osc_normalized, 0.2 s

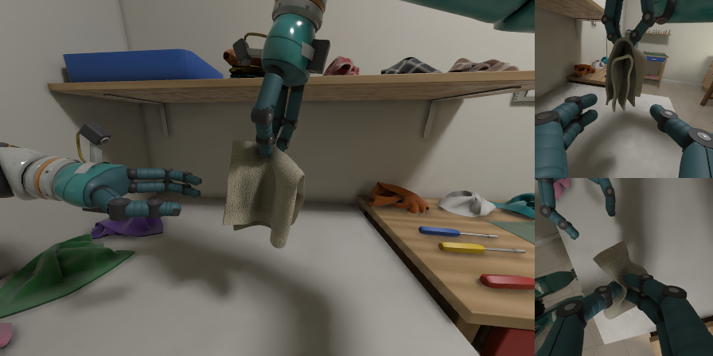R 462 15 1051, 1 21 -98, 94 -35 -6, 2, tips 0 -12 145, 12 8 145, -12 7 147. L 442 146 979, 12 -97 -19, -99 -13 1, 68, tips 0 43 145, 12 -42 147, -12 -42 146. Base. Head 3 17. Camera 201 5 1084, 95 5 -30, 5 -100 0

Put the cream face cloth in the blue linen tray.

[0.000, 0.000, 0.000, 0.000, 0.000, 0.000, 1.00, 0.000, 0.000, 0.000, 0.000, 0.000, 0.000, 0.000, 0.000, 0.000, 0.009, -0.105, -0.001, -0.018, -0.001, -0.017, -0.11, 0.000, 0.000, 0.000, 0.000, 0.000, 0.000, 0.000, 0.000, 0.000, 0.000, 0.000, 0.000, 0.000, 0.000]
